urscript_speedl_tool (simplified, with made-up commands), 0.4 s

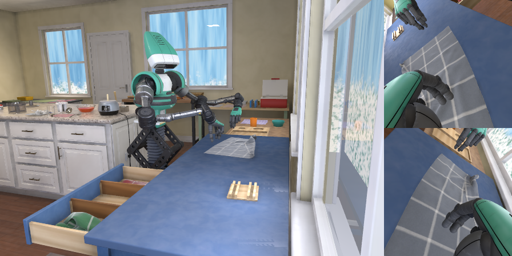R 128 413 1675, 4 100 6, 57 -7 82, 48, tips 15 15 124, 24 78 126, 6 78 125, -10 40 66, -21 39 59. L 293 410 2033, 0 100 -1, 39 1 92, 48, tips 15 -15 125, 23 -78 125, 6 -78 125, -10 -40 66, -21 -39 59. Base. Camera 1329, -1 20 98, 100 3 0

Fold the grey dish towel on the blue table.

right: speedl(in_tool([0.126, -0.030, 0.069, 0.09, 0.02, -0.29]), a=5)
right: rq_move(127)
right: set_thumb([0.000, 0.000, 0.000])
right: set_index([0.000, 0.000, 0.000])
right: set_middle([0.000, 0.000, 0.000])
right: set_ring([0.000, 0.000, 0.000])
right: set_little([0.000, 0.000, 0.000])
left: speedl(in_tool([0.065, 0.021, 0.070, 0.02, 0.01, 0.28]), a=5)
left: rq_move(127)
left: set_thumb([0.000, 0.000, 0.000])
left: set_index([0.000, 0.000, 0.000])
left: set_middle([0.000, 0.000, 0.000])
left: set_ring([0.000, 0.000, 0.000])
left: set_little([0.000, 0.000, 0.000])
set_base([0.000, 0.000, 0.000])
